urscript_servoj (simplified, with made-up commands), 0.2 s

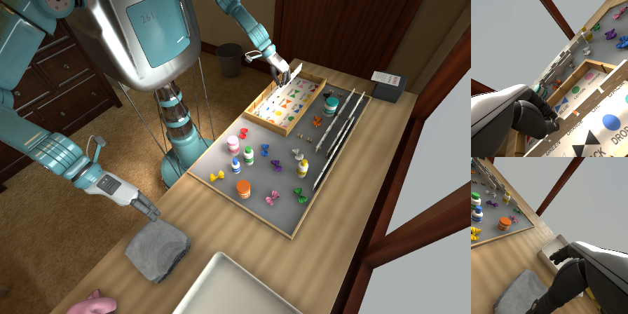R joints -8 63 1 101 62 -47 0, 418 -458 212, 0 0 -100, 99 17 0, 96, tips 15 -12 123, 21 106 124, 4 106 125. L joints 1 41 -26 106 5 -53 41, 423 311 114, 8 9 -99, -100 -2 -8, 0, tips 16 -40 124, 22 -54 126, 5 -55 126. Torso joints 425. Base. Camera 807 -487 763, -39 44 -81, 81 59 -7
right: servoj([-0.1445, 1.1071, 0.0138, 1.7602, 1.0873, -0.8230, -0.0054])
right: rq_move(0)
right: set_thumb([0.015, -0.012, 0.123])
right: set_index([0.021, 0.106, 0.124])
right: set_middle([0.004, 0.106, 0.125])
left: servoj([0.0219, 0.7228, -0.4536, 1.8556, 0.0954, -0.9322, 0.7199])
left: rq_move(255)
left: set_thumb([0.016, -0.040, 0.124])
left: set_index([0.022, -0.054, 0.126])
left: set_middle([0.005, -0.055, 0.126])
set_torso([0.425])
set_base([0.000, 0.000, 0.0000])

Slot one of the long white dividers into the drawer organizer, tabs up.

left: servoj([0.0074, 0.7256, -0.4497, 1.8666, 0.0872, -0.9321, 0.7263])
left: rq_move(254)
left: set_thumb([0.018, -0.058, 0.116])
left: set_index([0.020, -0.041, 0.120])
left: set_middle([0.005, -0.047, 0.122])
set_base([0.000, 0.000, -0.0002])
